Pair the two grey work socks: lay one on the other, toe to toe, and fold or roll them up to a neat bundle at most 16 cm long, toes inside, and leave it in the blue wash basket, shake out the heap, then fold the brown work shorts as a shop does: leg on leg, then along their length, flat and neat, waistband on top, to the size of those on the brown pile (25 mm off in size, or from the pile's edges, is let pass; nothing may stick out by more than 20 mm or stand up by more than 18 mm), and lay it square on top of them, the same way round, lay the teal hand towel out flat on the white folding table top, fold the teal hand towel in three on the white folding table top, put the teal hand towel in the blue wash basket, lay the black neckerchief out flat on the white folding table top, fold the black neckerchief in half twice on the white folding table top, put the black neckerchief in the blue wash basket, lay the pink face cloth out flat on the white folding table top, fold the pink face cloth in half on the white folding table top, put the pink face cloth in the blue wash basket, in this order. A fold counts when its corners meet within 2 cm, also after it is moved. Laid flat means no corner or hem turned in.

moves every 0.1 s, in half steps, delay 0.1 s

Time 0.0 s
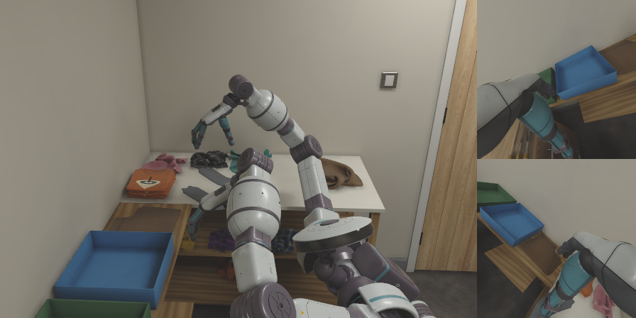C524 R473669666501600500402501482119t521486652i530630654m506630655e573693701 L478691542500600500598500518119t521514652i530370654m506370654e507682440

hold
R500498500 L500498500
R500494500e500496500 L500494500e500496502
R502486500e498490502 L502486500e500490502
R502480500e500482502 L502478500e502484502
R502472500e502472500 L502472500e506476503
R502464500e504464500 L502466500e508470503
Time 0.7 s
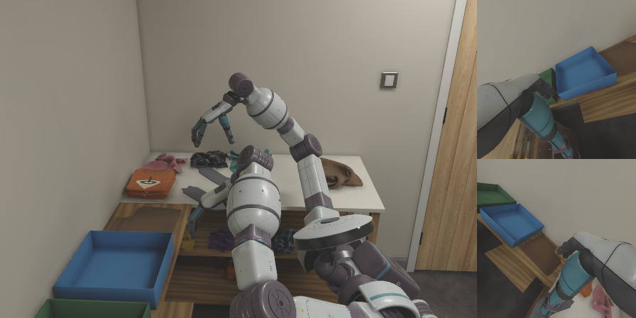C524 R473666666501600500402501482119t521486652i530630654m506630655e573689701 L478688542500600500598500518119t521514652i530370654m506370654e508679441

R502458500e506456501 L502458500e510462503
R502452500e508450501 L502452500e510458503
R504446500e508446499 L502446500e510456505
R502442500500500502500e508440497 L502440500500500502500e509454507
R502446500e510442497 L502446500e510456505
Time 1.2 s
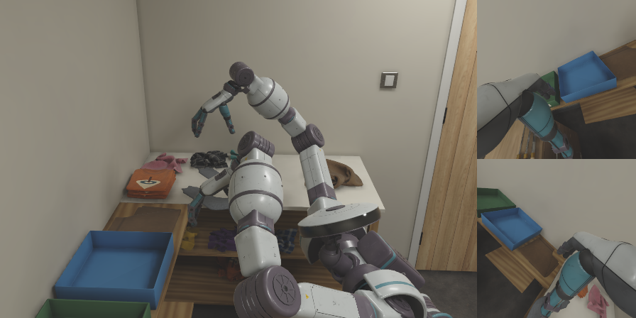C524 R474653666501600500402501482119t521486652i530630654m506630655e575676701 L479675542500600500598500518119t521514652i530370654m506370654e510668442

R502452500e510448499 L502452500e510458503
R502460500e508454503 L500462500e508464503
R500460500e508454503 L500460500e506464503
R500458500e508452503 L500458500e508462503
R500456500e508448501 L502454500e508460503
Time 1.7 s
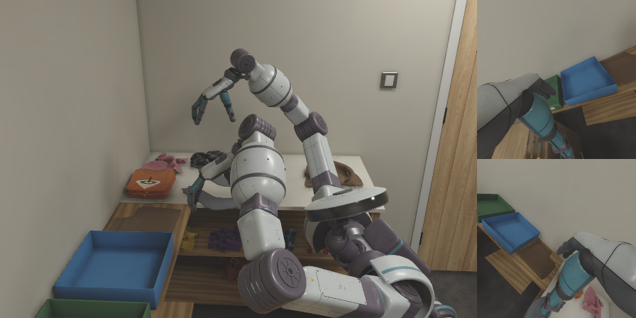C524 R474641666500600500402500482119t521486652i530630654m506630655e577662701 L479663542499600500598501518119t521514652i530370654m506370654e513658443

R500454500e508448501 L502454500e508460503
R500456500e508450501 L500456500e508460503
R500460502e508452503 L498460500e508462503
R500458502e510450501 L498458500e508460503
R500456500e508450501 L500456502e508460503
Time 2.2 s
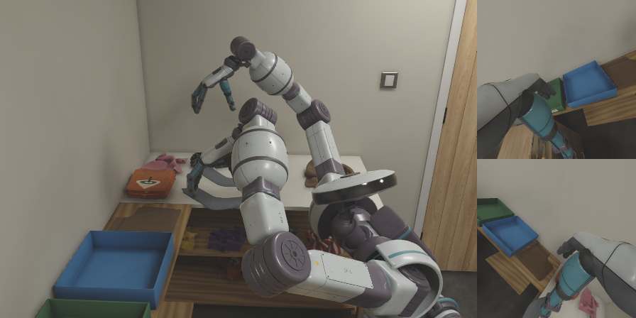C524 R475630666500600500402500482119t521486652i530630654m506630655e579649701 L479652542499600500598501518119t521514652i530370654m506370654e515647443

R500458498e508452501 L502458500e508462503
R500460500e506454501 L500460500e506464503
R500460500e506454501 L498460500e506464503
R498456500e506450499 L498456500e506462503
R498456500e506450499 L500456500e508462503
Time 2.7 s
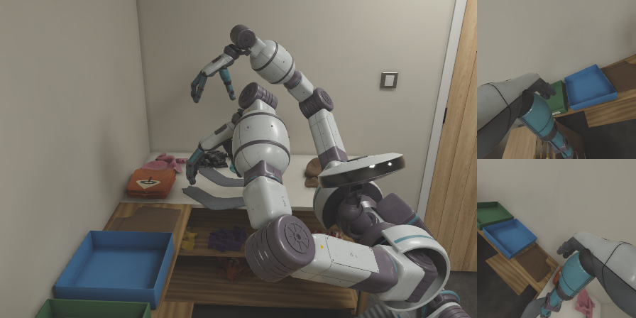C524 R475619666500600500402500482119t521486652i530630654m506630655e581636700 L479641542499600500598501518119t521514652i530370654m506370654e516638444

R500458500e506454499 L500458500e506462503
R500460500e506456501 L500460500e506464503
R500460500e504456500 L500460500e506462501
R498458500e504452498 L498458500e506460503
R498458500e504454498 L498458500e506462503
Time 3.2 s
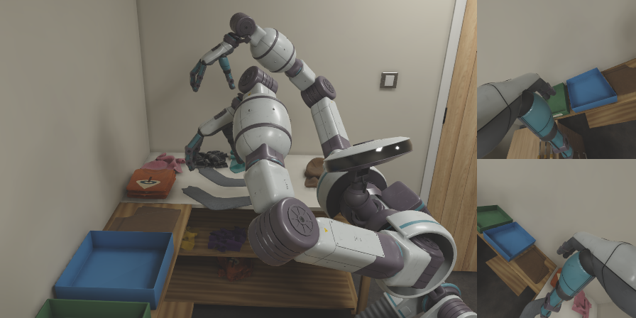C524 R474608666500600500402500482119t521486652i530630654m506630655e582624700 L479630542499600500598501518119t521514652i530370654m506370654e518628445

R500458500e504456498 L500460500e506464503
R500460500e504458498 L500462500e506464501
R500458500e502456498 L500458500e506462503
R500460500e502456498 L500458500e504462502
R500458500e504456498 L500460500e504462502
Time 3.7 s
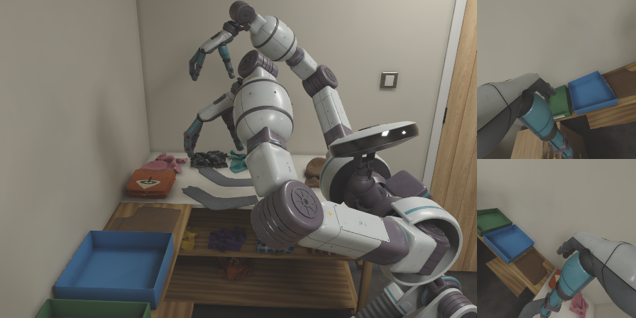C524 R474597666500600500402500482119t521486652i530630654m506630655e583612700 L479619542499600500598501518119t521514652i530370654m506370654e519618446

R500460500e502456498 L498460500e504462502
R500454500e502454496 L498454500e506460503
R498456500e502456496 L500456500e506462503
R498460500e502458498 L500460498e504464502
R500462500e502458500 L500462498e504464500
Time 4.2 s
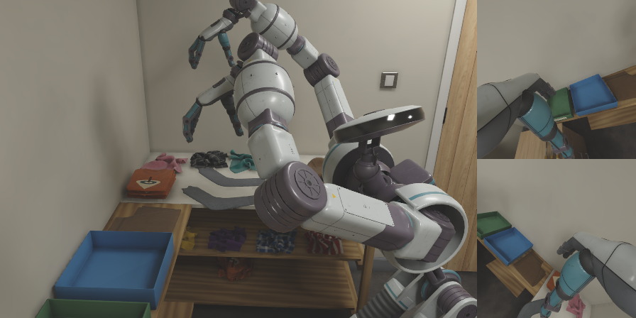C524 R474586666500600500402500482119t521486652i530630654m506630655e584601699 L479608542499600500598501518119t521514652i530370654m506370654e520608446

R500460500e504456500 L500458500e504460502
R500456500e504452498 L500456500e506458503
R500456500e502454498 L500456500e506460503
R500458502e502456498 L500458500e504462502
R498464502e502458500 L498464500e504466502
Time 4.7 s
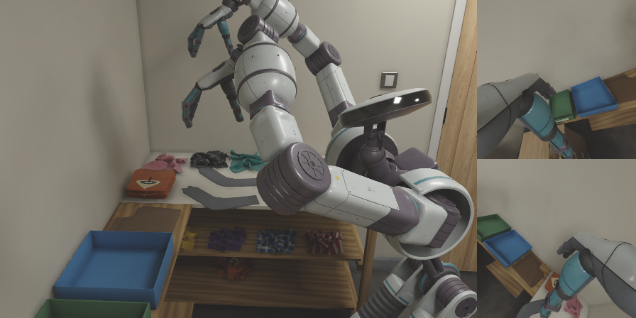C524 R474575666500600500402500482119t521486652i530630654m506630655e585589698 L479597542499600500598501518119t521514652i530370654m506370654e522598447

R498470500e504462504 L498470500e504468500
R498478500e502470504 L498480500e504474498
R498486500500500500500e500480504 L498486500e502482498
R498494500e498490502 L498494500500500498500
R498498500e498496500 L498496500
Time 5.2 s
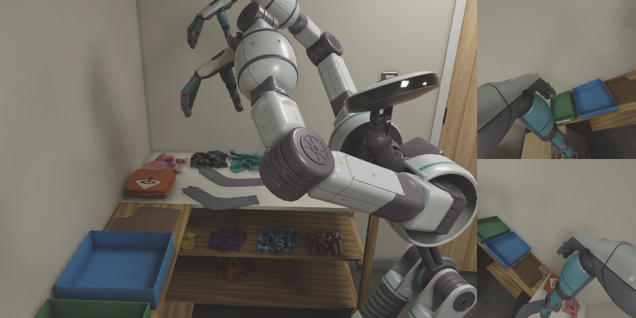C524 R474569666500600500402500482119t521486652i530630654m506630655e585582699 L478591542499600500598501518119t521514652i530370654m506370654e522593447

R498500500500500500500e498498498
Re498498498
hold
hold
B500500499
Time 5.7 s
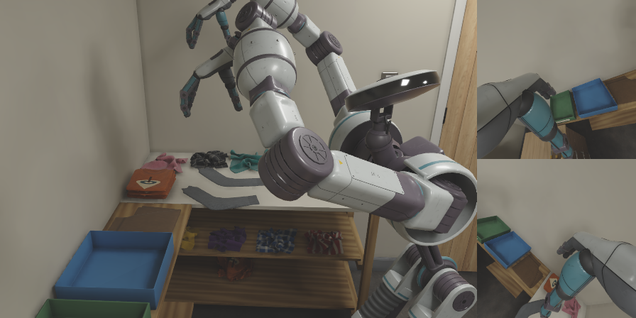C524 R473569666501600500402501482119t521486652i530630654m506630655e585582699 L478591541500600500598500518119t521514652i530370654m506370654e522593447

B500500496
B500500490
B500500483
B500500476
B500500471
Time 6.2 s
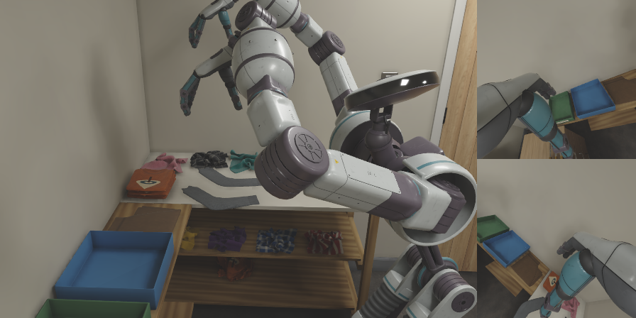C524 R477569671501600500401501485119t521486652i530630654m506630655e591582701 L478591546500600500599500515119t521514652i530370654m506370654e518593452

B500500465
B500500459
B500500453
B500500448
B500500443
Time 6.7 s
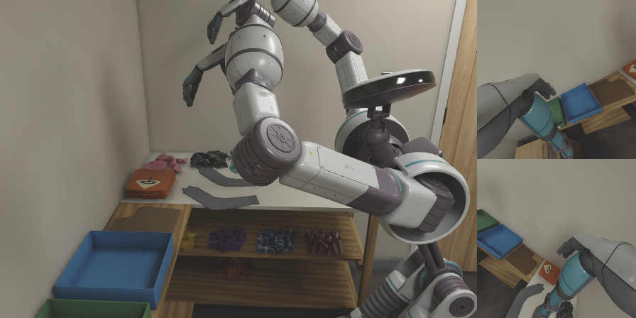C524 R496569691500600500400500499119t521486652i530630654m506630655e615582705 L479591568500600500600500500119t521514652i530370654m506370654e504593470

B500500438
R502498500 B500500433
B500500429
B500500425
B500500422
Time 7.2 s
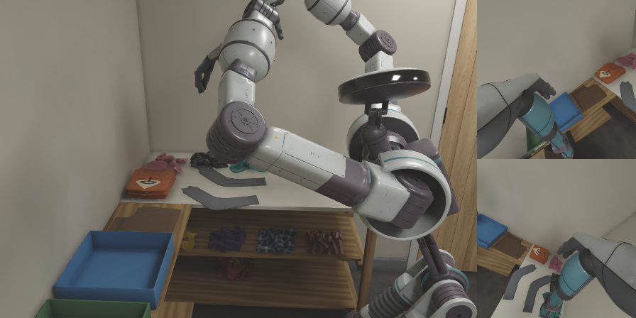C524 R533569718500600500403500523119t521486652i530630654m506630655e653582703 L488591602500600500597500477119t521514652i530370654m506370654e489593502

B500500419
B500500417
B500500414
B500500412
B500500411
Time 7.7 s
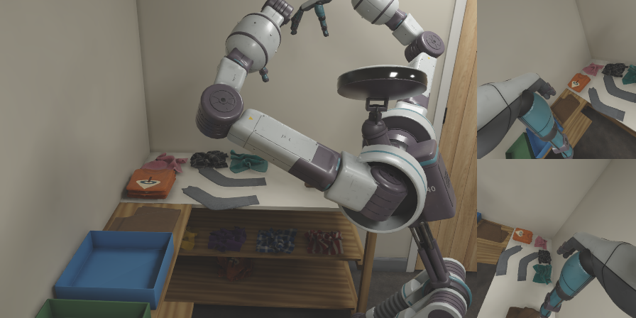C524 R587569739500600500414500550119t521486652i530630654m506630655e698582689 L510591641500600500586500449119t521514652i530370654m506370654e482593546

B500500411
B500500410
B500500410
B500500410
B500500411
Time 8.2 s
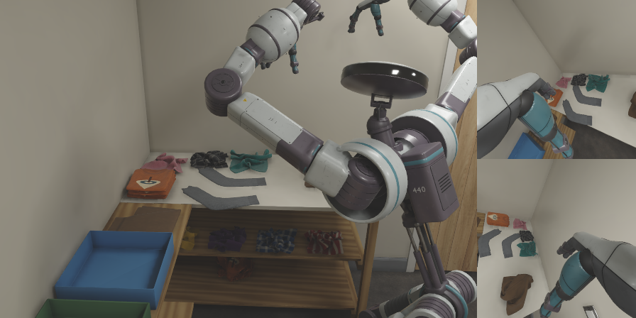C524 R650569742500600500434500575119t521486652i530630654m506630655e739582659 L546591674500600500566500424119t521514652i530370654m506370654e488593592

B500500413
B500500415
B500500417
B500500420
B500500423
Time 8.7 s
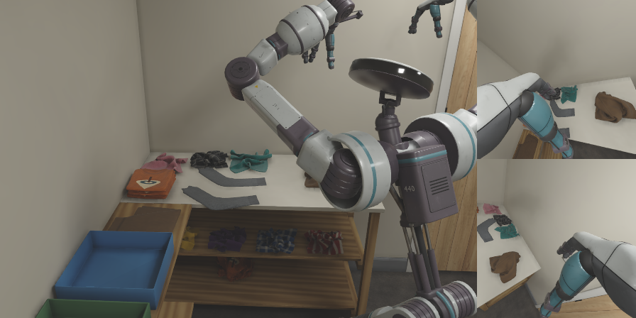C524 R708569726500600500460500592119t521486652i530630654m506630655e767582620 L588591693500600500539500408119t521514652i530370654m506370654e508593632

B500500426
B500500430
B500500435
B500500440
B500500444
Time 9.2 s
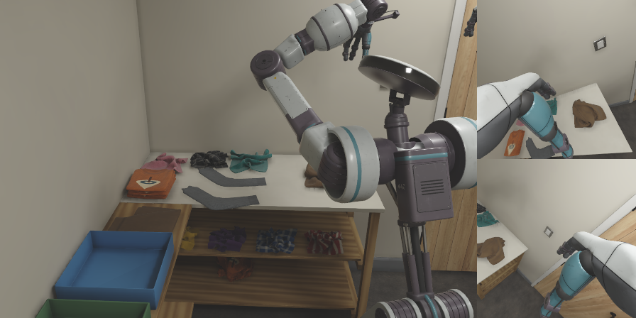C524 R750569700500600500485500599119t521486652i530630654m506630655e781582584 L626591699500600500515500401119t521514652i530370654m506370654e532593659

B500500449
B500500455
B500500461
B500500466
B500500472
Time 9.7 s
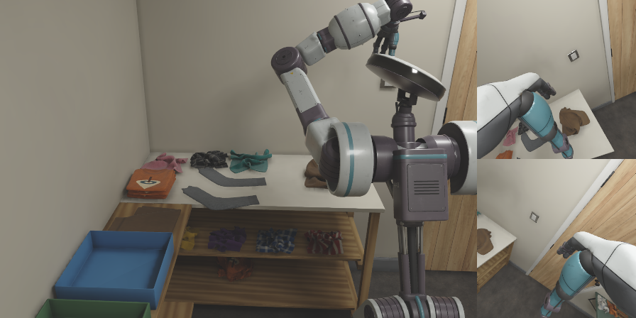C524 R773569677500600500501500600119t521486652i530630654m506630655e784582560 L651591697500600500498500400119t521514652i530370654m506370654e551593673

B500500478
B500500485
B500500491
hold
B501503500
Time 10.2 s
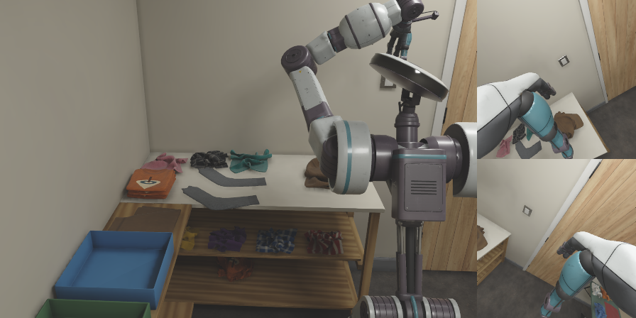C524 R781569668500600500507500600119t521486652i530630654m506630655e785582552 L660591695500600500492500400119t521514652i530370654m506370654e557593677

B501506501
B502511500
L496500502 B503514500
B504518500
B504522500
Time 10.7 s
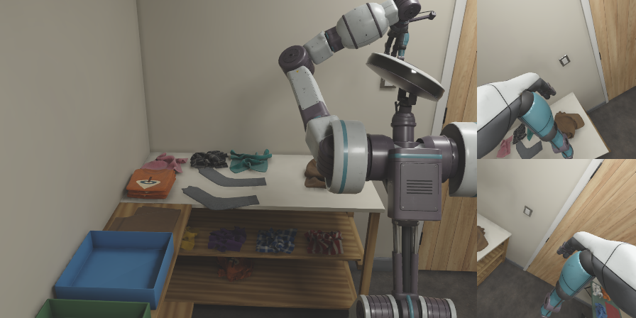C524 R776569670500600500507500600119t521486652i530630654m506630655e779582554 L655591697500600500492500400119t521514652i530370654m506370654e551593678

B505525500
B506528500
B506531500
B507533499
B507535499
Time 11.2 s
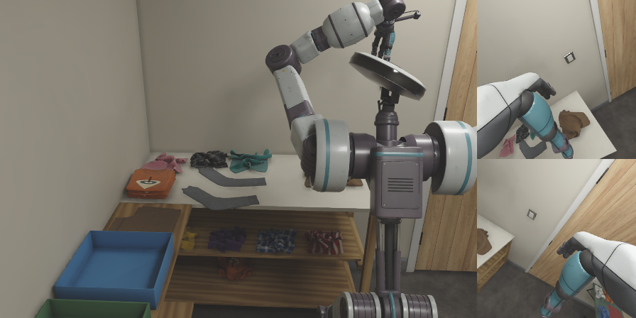C524 R763569674500600500507500600119t521486652i530630654m506630655e765582558 L641591701500600500492500400119t521514652i530370654m506370654e537593682

B508537500
B508539500
B508540500
B508540500
B508540500
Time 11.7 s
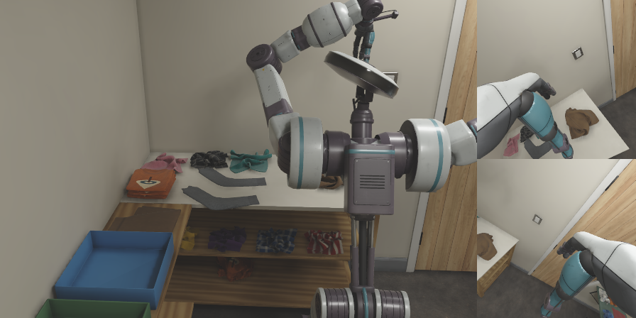C524 R743569679500600500507500600119t521486652i530630654m506630655e745582563 L622591706500600500492500400119t521514652i530370654m506370654e517593688

B508541500
B508541500
B508539500
B508538500
B508536500
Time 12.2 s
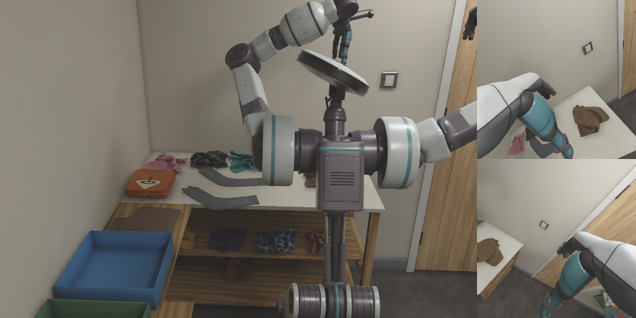C524 R722569685500600500507500600119t521486652i530630654m506630655e725582569 L601591712500600500492500400119t521514652i530370654m506370654e497593694

B507535500
B506532500
B506530500
B506527500
B505524500
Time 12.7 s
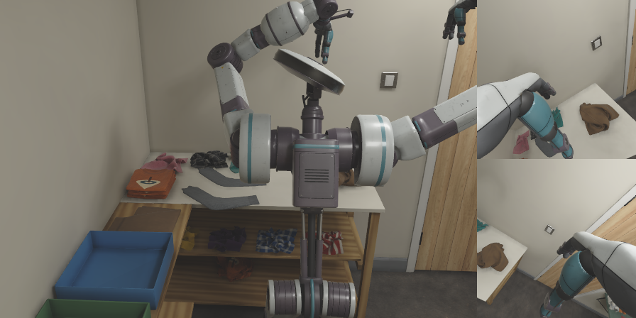C524 R706569690500600500507500600119t521486652i530630654m506630655e709582574 L585591717500600500492500400119t521514652i530370654m506370654e481593698

B504520500
B503517500
B503513500
B502509500
B501505500
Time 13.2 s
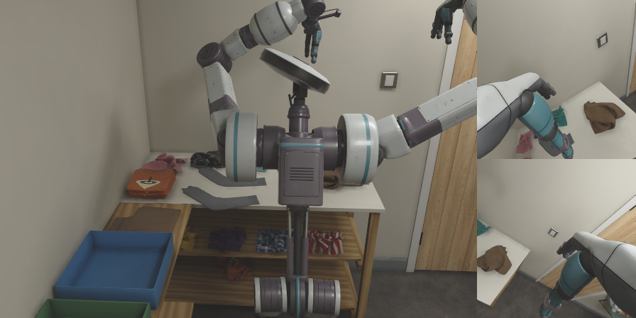C524 R697569692500600500507500600119t521486652i530630654m506630655e701582576 L576591719500600500492500400119t521514652i530370654m506370654e473593701

hold
hold
hold
hold
hold
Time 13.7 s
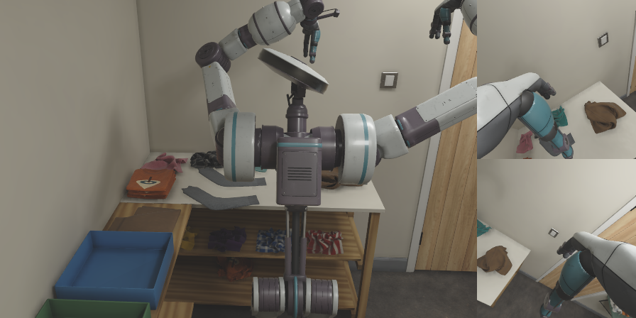C524 R697569692500600500507500600119t521486652i530630654m506630655e700582576 L576591719500600500492500400119t521514652i530370654m506370654e473593701

hold
R488508501t500502501i500498501m500497500 L490506501t500498501i500502501m500503500e486498497
R478520502t500506501i500494501m500494500 L482514500t500494501i500506501m500506500e471494491
R461534505500498500500t500509501i500491501m500491500 L468524499t500491501i500509501m500509500e447494485
R447542505t500510501i500490500m500490500 L458532498t500490501i500510500m500510500e436490478
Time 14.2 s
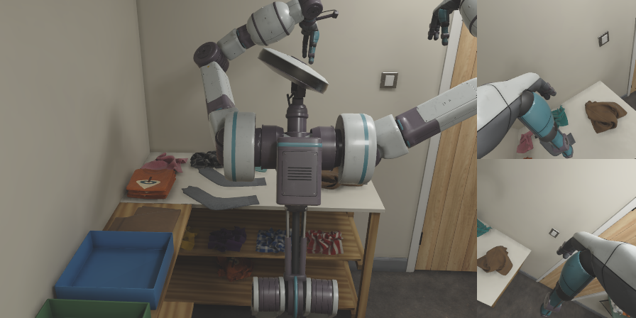C524 R693572693500600500507500600114t521491653i530624655m506626654e701584575 L573593720500600500492500400114t522509653i530375655m506374654e467592699

R433552506500498500500t500510500i500491500m500489500 L446540499t500490500i500509500m500511500e422484469
R425558507500498500500t500510500i500490500m500489500 L440544501t500490500i500510500m500511500e411480460
R423562507500496500500t500511500i500490500m500489500 L438546500t500489500i500510500m500511500e410480454
R423564507t500511500i500489500m500489500 L438546500t500489500i500511500m500511500e421494461
R425564507500496502500t500511500i500490500m500489500 L438546500t500489500i500510500m500511500e428520476
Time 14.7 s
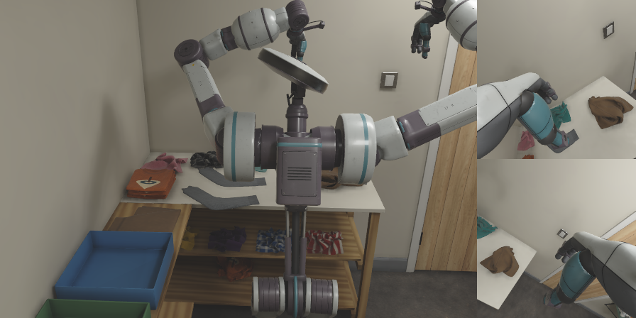C524 R676586694501600500505500600080t522507653i530608655m506608654e704590574 L559604720500600500492500400080t522493653i530392655m506392654e445588689

R427564510t500510500i500490500m500489500 L440546501t500490500i500510500m500511500e435534484
R425564509500496502500t500503500i500496500m500495500 L440548503t500497500i500504500m500505500e437538484
R425564509t500502500i500496500m500496500 L438546502t500498500i500504500m500504500
R423562507t500502500 L438546500t500498500
R423562505500498500500t500499500i500499500m500499500 L438546500t499501500i500501500m499500500
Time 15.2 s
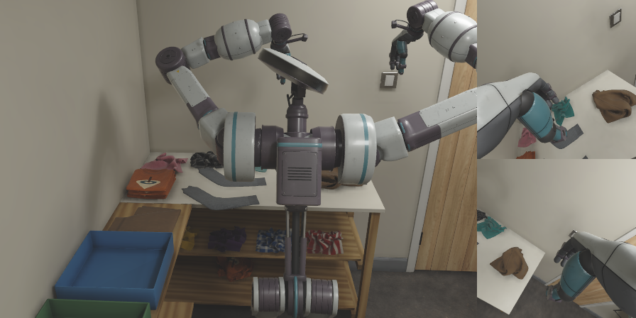C524 R657603696501600500503500600059t522517653i530597655m506597655e705591576 L543616720500600500492500400060t522483653i530403655m506403654e429598685

R423562505500496502500t500506499i500495499m500498499 L440546501t500494499i500505499m500502499
R425564507502496502500t500501500i500499500m499500500 L438548500t500499500i500501500m500501500
R427564510t500503500i500498500m500499500 L440546501t500497500i500502500e443536467
R425562507500496500500t499500500i500502500m500501500 L440546501t499500500i500498500m500499500e443534463
R423562507 L438546500m500499500e443538461
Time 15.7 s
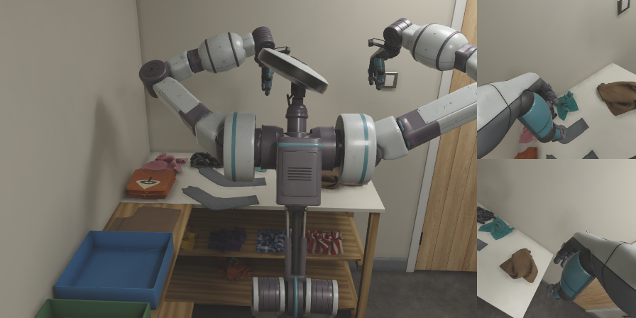C524 R637620698500600500501500600054t522520653i530594655m506595654e702585580 L527628720500600500492500400054t522480653i530406655m506405654e413608677

R423564507500496502500 L438548500e447542461
R423564507 L438546500500498500500e446540457
R425564507 L440546501e448536453
R425562507502498500500 L440546501
R425564507502496502500 L438546500
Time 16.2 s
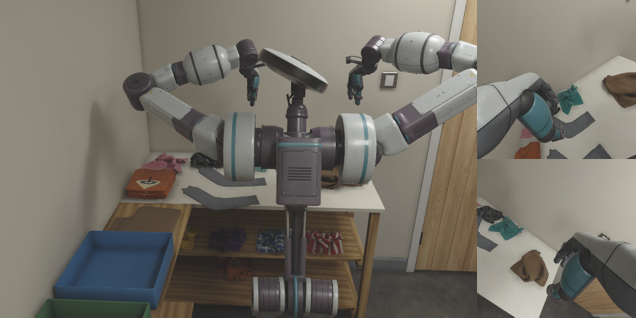C524 R617636700501600499498501600055t521521653i530596654m506596654e695573589 L511640720500600500493500400055t521479653i530404654m506404654e399619666

R423562507500496502500 L438546500e454550452
R425564507500496502500 L438548500
R425564507 L440548501
R425564507e461476583 L440546501
R425562507500498500500t501500500e471498598 L440546501
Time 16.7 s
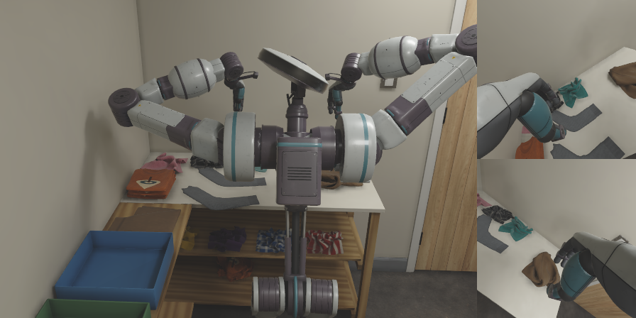C524 R598653702501600500496500600055t521521653i530596654m506596654e683561606 L495653720500600500493500400055t521479653i530404654m506404654e388630652

R427564508500496502500e486524609 L440546501
R433558508e494538608 L446542501
R443550507502498502500e499546598 L454536502
R457538506e499542578 L466528501t501500500
R470526503500498500500e493524552 L476518500
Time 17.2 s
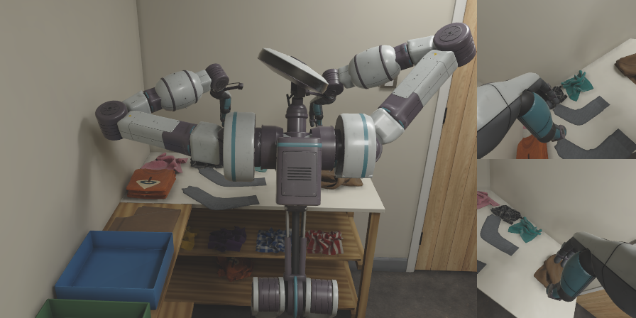C524 R581668703500600500494500600055t522521653i530596654m506596654e680569632 L481663721500600500493500400055t521479653i530404654m506404654e381636637

R486514501 L486508499
L496502498
hold
hold
R500500500
